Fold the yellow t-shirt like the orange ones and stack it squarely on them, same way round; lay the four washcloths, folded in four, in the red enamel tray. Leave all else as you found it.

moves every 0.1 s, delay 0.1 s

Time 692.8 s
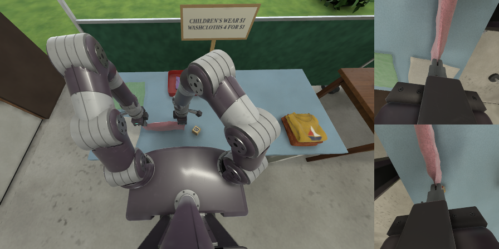C566 R495679329500600500497500600002e515560304 L438679327500600500503500400002e442554311

hold
R501501500 L501500499
hold
hold
hold
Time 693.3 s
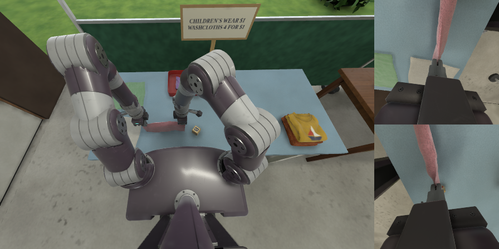C566 R495680329500600500497500600002e515560304 L438679327500600500503500400002e442554311

hold
hold
hold
hold
hold
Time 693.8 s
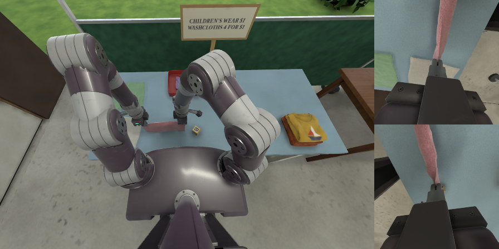C566 R495680329500600500497500600002e515560304 L438679327500600500503500400002e442554311

hold
hold
hold
hold
hold
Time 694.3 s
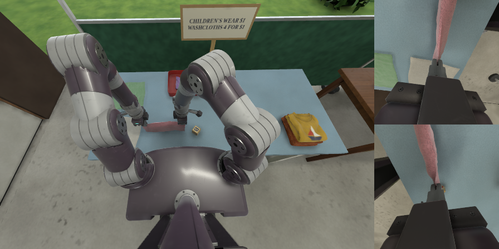C566 R495680329500600500497500600002e515560304 L438679327500600500503500400002e442554311

hold
hold
hold
hold
hold
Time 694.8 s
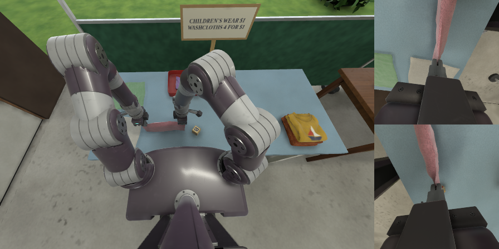C566 R495680329500600500497500600002e515560304 L438679327500600500503500400002e442554311

hold
hold
hold
hold
hold
R500506502497500500500 L500506502498500500500
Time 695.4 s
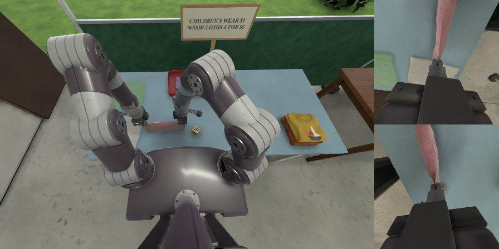C566 R495680329500600500497500600002e515560304 L438679327500600500503500400002e442554311

R500511505495500500500 L500511505495500500500
R500511510495500500500 L500511511495500500500
R501508515496500500500 L500508515496500500500
R501507517496500500500 L501507517496500500500
R500508518497500500500 L500508518496500500500
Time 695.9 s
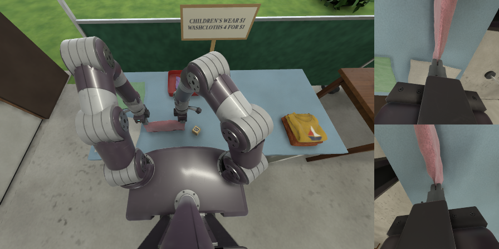C566 R495684334500600492497508600002e514565310 L438683332500600493503493400002e442559316

R500510518497499500500 L500510518496500500500
R500513519497500500500 L500513518497500500500
R500516518496500500500 L500515518497500500500
R500517517497500500500 L500517517497500500500
R500517516497500500500 L500518516497500500500
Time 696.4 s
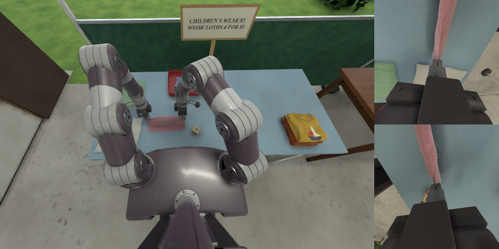C566 R495691345500599485496515599002e514575319 L437690342501599485503485401002e442568324

R499517516497500500500 L500518516497500500500
R500518516497500500500 L500518515496500500500
R500519515497500500500 L499518515497500500500
R500518514497500500500 L499517515497500500500
R500518514497500500500 L500517513497500500500
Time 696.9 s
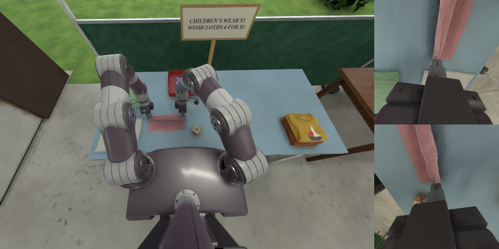C566 R494700353501598478496522598002e514588327 L437700351501598479503479402002e442581331

R500517513497500500500 L500517512497500500500
R500516511498500500500 L500516512498500500500
R500515510498500500500 L500515511498500500500
R500514510 L500514509498500500500
R500513508 L500512508
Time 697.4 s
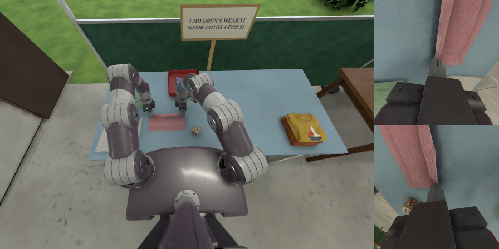C566 R494709360501596473496527596002e514602332 L437708358501596473503473404002e442594336

R500511506500500500500 L500511506
R500506503 L501506503
L501502501
hold
hold
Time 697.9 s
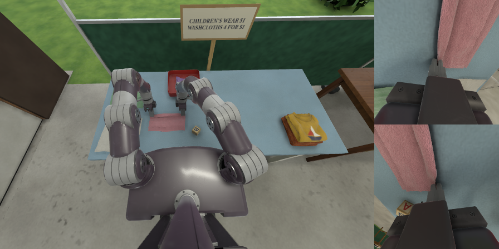C566 R494713362501596473496527596002e514609333 L437712361501596473503473404002e442600337

L500501498
hold
hold
hold
R500499499
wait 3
R500500495500500500513 L500500494500500500513
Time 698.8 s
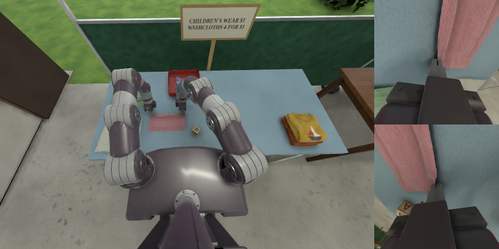C566 R494712362501596473496527596002e514609333 L437712361501596473503473404002e442600337

R500499491500500500528 L500500490500500500528
R500497491 L500498491
R501495494500500500504 L501495494500500500504
R501490499 L501489499
R501484502500500500504 L500483503500500500504
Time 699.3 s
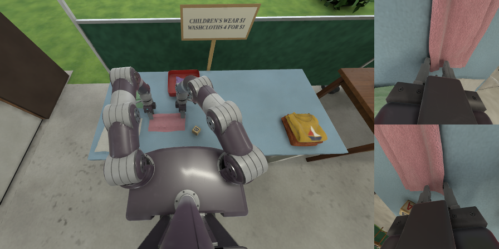C566 R494711359501596473496527596034e514606332 L437711358501596473503473404034e442597337

R500481505 L500481505
R500482505 L500482504
R500489503 L500489502
R500496500
hold
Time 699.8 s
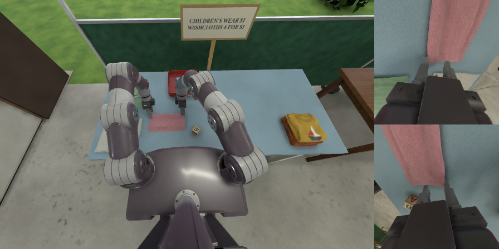C566 R494703362501596473496527596038e515600332 L437703360501596473503473404038e442591335

hold
R497498503501494501500 L501498495502494501500
R494497507502487503500 L502497491504487502500
R492496507503484503500 L503497488504485503500
R492496506504483503500 L503497488504485503503
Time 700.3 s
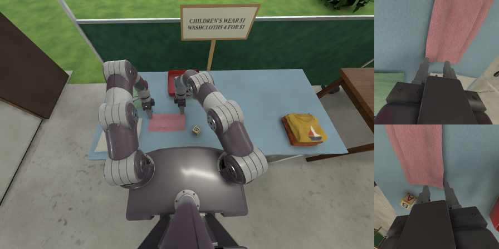C566 R492702364502597475484525595038e514600332 L437702357502597476515476404038e442589334

R492496507504483503500 L504498488504484503500
R492497505503484503503 L505499489505484503500
R491498504503484503500 L506499488505485503500
R491499503504484503500 L506498489504485503500
R491499502504484503500 L506499488504485502500
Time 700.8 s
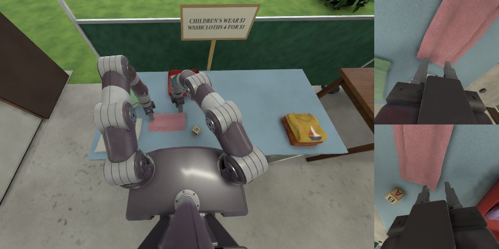C566 R487701367503598481455518587041e511600330 L440701351502599485543486411041e443582331

R491499502503485503500 L506500489504486502500
R494499501502491502500 L505500493503491502500
hold
hold
hold
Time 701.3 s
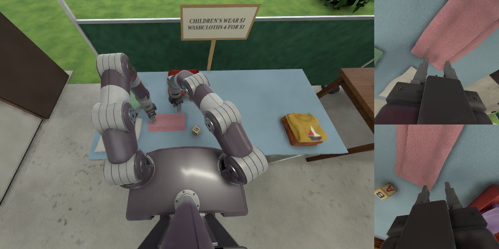C566 R484700368503599486440513579041e509600329 L442701348501600490558492419041e445579330

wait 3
R499500499500498500500 L501500497500498500500
R496500499502492501500 L503500493502492501500
R492500499503486502500 L506500490503487502500
R490500498502484502500 L508500489503484502500
R489500498502484502500 L509501488502483501500
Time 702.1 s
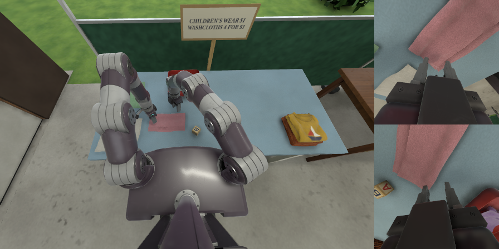C566 R482700368503599488432511572041e508599329 L443701346501600493566494425041e445578329

R489501497501484502500 L510502488501483501500
R489502496501484502500 L511502488501484501500
R489502495501484502500 L512504488501484501500
R488503494502484502500 L513504489501484501500
R488504494502484502500 L514505488501483500500
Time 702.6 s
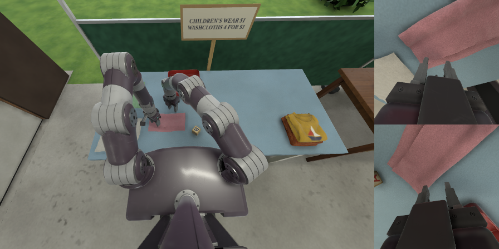C566 R476701366502600490413507549041e505601327 L448702340500600495586497448041e449577328

R488504493501484502500 L516506488501483500500
R488504492501484502500 L516507488500483501500
R487505491501484502500 L517507489500484501500
R487506489501484502500 L517508489501484501500
R487506489501485502500 L518508489501483501500
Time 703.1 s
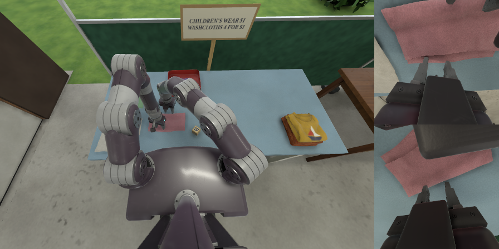C566 R469704363501600493402503521041e501602324 L456706334500600496597499477041e456579329

R486506488501485502500 L519508489501483500500
R488506489501486502500 L517507491501486500500
R493504493501492501500 L510504494501492500500
Le498503476
R501500499500500500500 Le495502479
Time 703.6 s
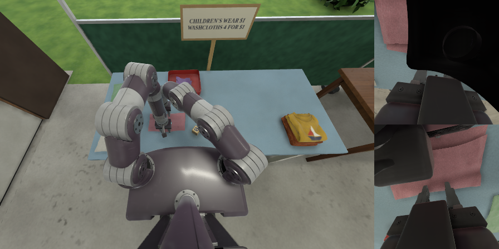C566 R463706358500600495400500497041e497604321 L464710329499600498600501503041e464583324

Le495502480
hold
hold
R500506499 L498502499
R501511498 L496505499
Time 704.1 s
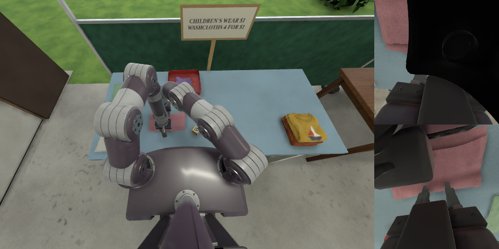C566 R463707358500600495400500497041e497603321 L464710330499600498600501503041e464583324

R501512497501500500500 L496507499
R500511498 L498507500
R500510499 L499506499
R500509500 L500506499
R501508499 L500507499
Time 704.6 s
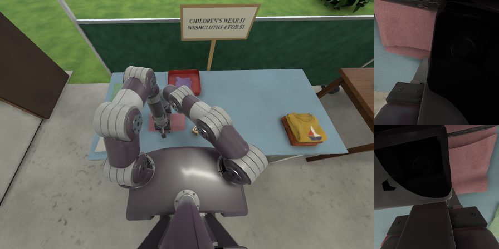C566 R463713357500600496400500497041e497608321 L463713330500600498600501503041e463586324

R501507499 L501507499
R500504500
hold
L500506499
hold
R501503499500500501495 L500506499499500500495
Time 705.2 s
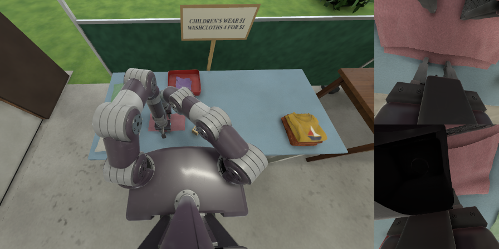C565 R463714358500600496400500497041e496610322 L463714330500600499600500503041e462588324

hold
hold
hold
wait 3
R500503499499500500497 L500506499499500500496
R500503499499500500497
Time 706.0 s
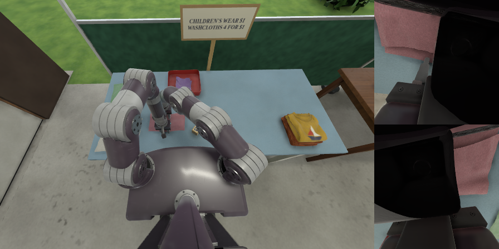C565 R463714358500600496400500497037e497610322 L463714330500600499600500503037e462588323

hold
hold
R500503500500500500495 L500506499499500500495
hold
R500503499
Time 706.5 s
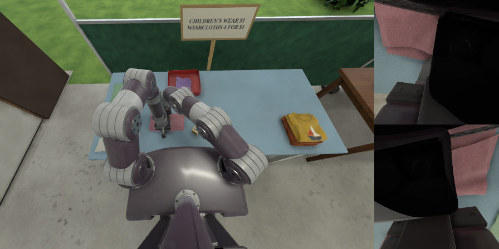C565 R463714358500600496400500497029e496610322 L463714330500600499600500503029e462588323

hold
hold
hold
R500503499499500500496 L500506499500500500496
hold
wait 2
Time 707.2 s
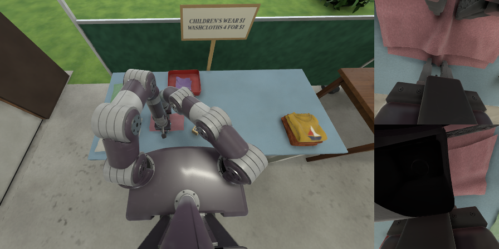C565 R463714358500600496400500497025e496610322 L463714330500600499600500503025e462588323

hold
hold
hold
hold
R500503499500500500496 L500506499499500500495
hold
hold
R501503499
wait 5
R501503499499500500495 L501506499499500500496
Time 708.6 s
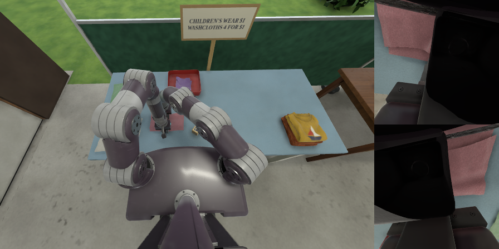C565 R463714358500600496400500497021e496610322 L463714330500600499600500503021e462588323

hold
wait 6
L500506500
hold
R500503499500500500497 L500506500500500500495
R500503499500500500497
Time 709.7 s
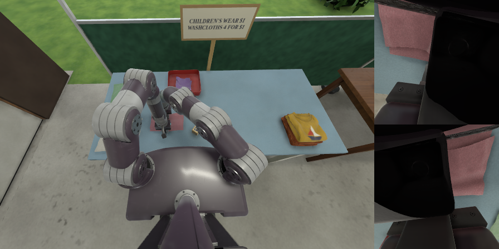C565 R463714358500600496400500497017e496610322 L463714331500600499600500503017e462588323

hold
L500506499499500500500
hold
hold
L500506500
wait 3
R500503499499500500493 L500506500499500500494
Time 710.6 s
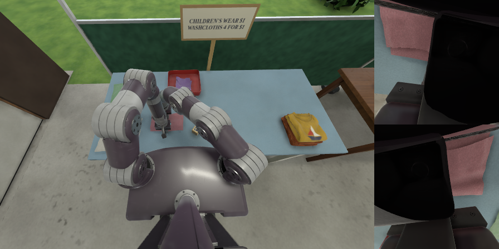C565 R463714358500600496400500497014e496610322 L463714331500600499600500503013e462588323

R501503499499500500493 L500506500500500500494
R501503499500500500495 L500506500500500500495
R501503499500500500495
hold
hold
hold
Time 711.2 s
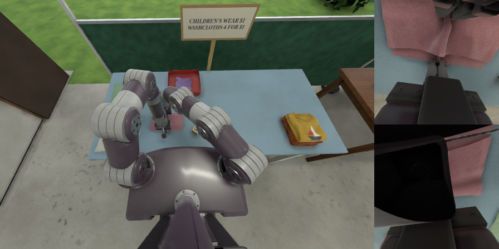C565 R463714357500600496400500497009e496610322 L463714331500600500600500503008e462588323

hold
R501501499499500500500 L500503500
R501499499498500500500 L500501500
R500497499 L501498500500500500500
R500494499499500500500 L501495500501500500500
R500492499498500500500 L501493501502500500500
R501492498496500500500 L500492502502500500500
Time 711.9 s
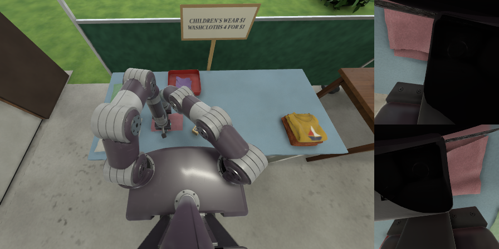C566 R463713357500600494400500497009e497608321 L463713330500600500600500503007e462586322

R501492497496500500500 L500491503502500500500
R500491497496500500500 L500491503502500500500
R500494497 L500495502
hold
hold
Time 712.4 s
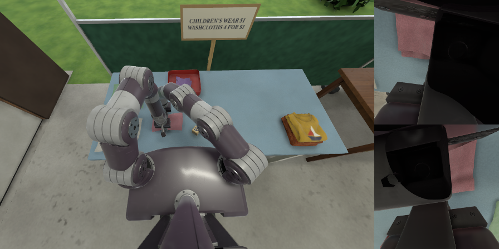C566 R464709356500599488400500497009e497607322 L463708332500600503600500503007e462582320

hold
L501500499
hold
R501494500 L501494500
R501483502 L501483501
R501475503 L501476503
